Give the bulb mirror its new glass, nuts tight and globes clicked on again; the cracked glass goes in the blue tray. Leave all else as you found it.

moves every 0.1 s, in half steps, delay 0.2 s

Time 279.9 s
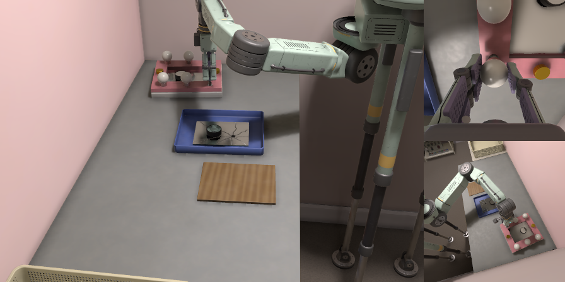C535 R497694628501600500500500600036e523638542

R500506500
R500510500500500502500
R500514502
R500516500
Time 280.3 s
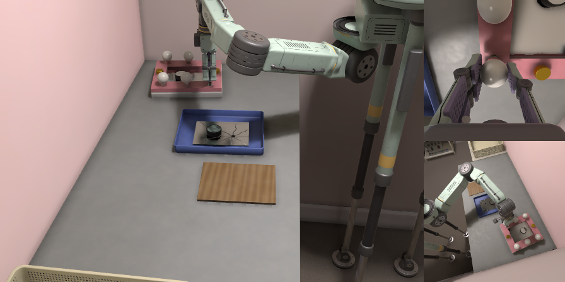C535 R497696628500600500500500600036e523638542

R500520500
R500522500
R500528500
R500540500
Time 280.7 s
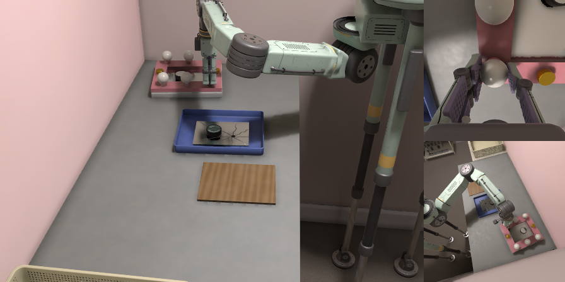C535 R497699628500600500500500600036e523640542

R500544500e496514502
R500544500
R500530500
R500514500
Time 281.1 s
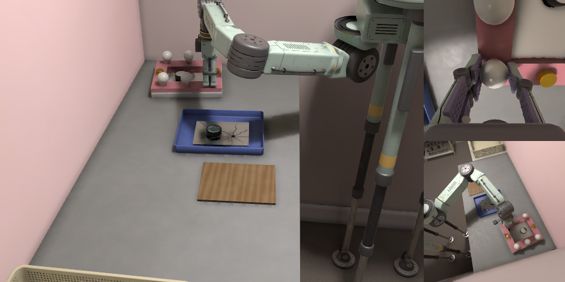C535 R497700628499600500500500600036e523640542

R500512500
R500510500498500498500
hold
hold
R500502500
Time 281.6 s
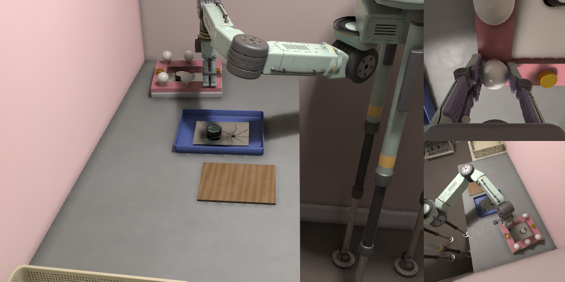C535 R497700628499600501500499600035e523640541

R500496500
hold
hold
R500494500498500500515
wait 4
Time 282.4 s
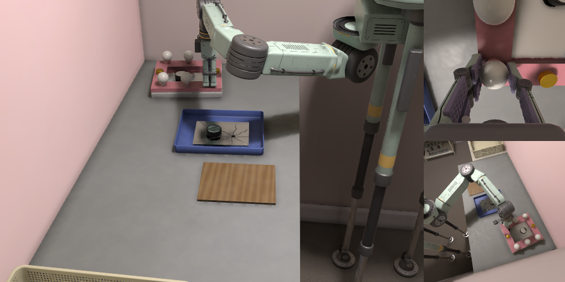C535 R497700628500600500500500600035e523640541

hold
hold
hold
R500494500
